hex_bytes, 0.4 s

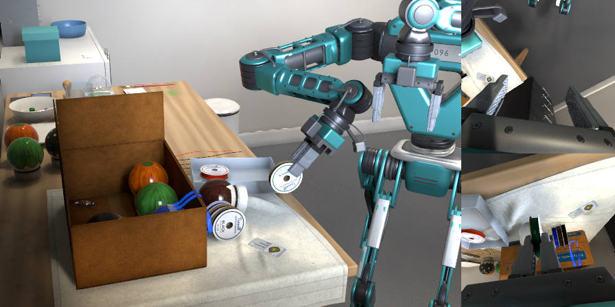R 150 533 1169, -63 76 -16, 27 2 -96, 13. L 344 373 1056, 0 100 0, 89 0 -45, 94. Camera 653, 1 39 92, 100 -1 0

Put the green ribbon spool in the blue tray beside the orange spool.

7696457D989F82C483E36800801800800800800000
